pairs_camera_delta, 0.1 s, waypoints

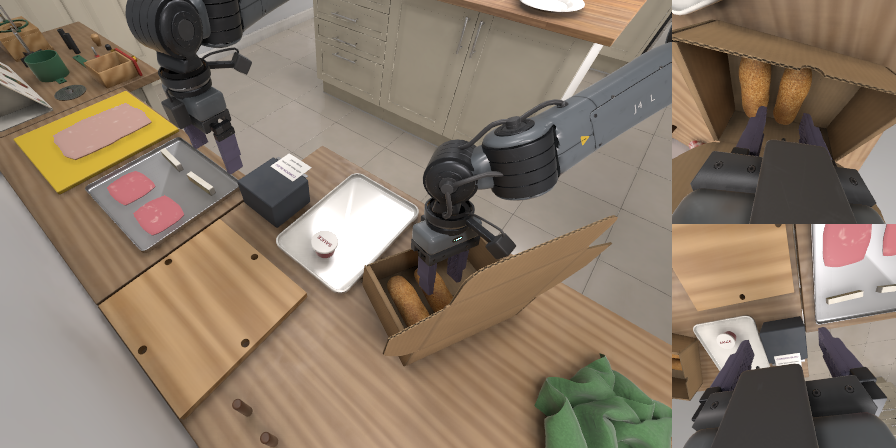R -216 -130 579, 1 61 79, -75 -52 41, 94. L 182 95 561, 11 80 60, 91 -32 26, 48. Base. Camera 1446, -1 -61 -79

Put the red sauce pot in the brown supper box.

R: position x=-1 y=+0 z=+0 rotation rx=+0.0 ry=+0.0 rz=+0.0 | L: position x=-60 y=-42 z=-5 rotation rx=+5.7 ry=-13.5 rz=-5.5 grip=+24
